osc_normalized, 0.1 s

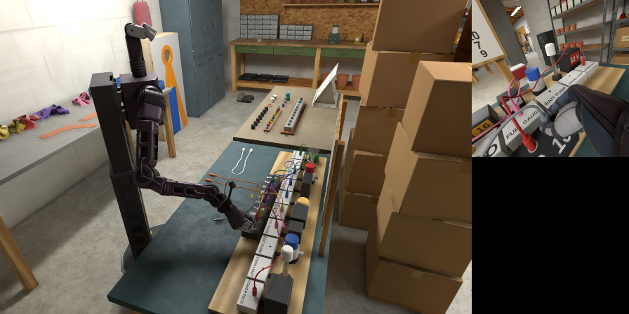R 342 -598 70, 80 -9 -60, -17 -98 -9, 4, tips 12 26 105, 13 48 105, 6 38 54, -8 36 48, -19 35 44. Base. Camera 2 -1352 838, 30 81 -50, 94 -35 -2

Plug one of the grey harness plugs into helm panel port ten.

[0.000, 0.000, 0.000, 0.000, 0.000, 0.000, 1.00, 0.000, 0.012, -0.006, 0.000, -0.013, -0.006, 0.000, 0.000, 0.000, 0.000, 0.007, -0.006, 0.000, 0.000, 0.000, 0.000, 0.000, 0.000]
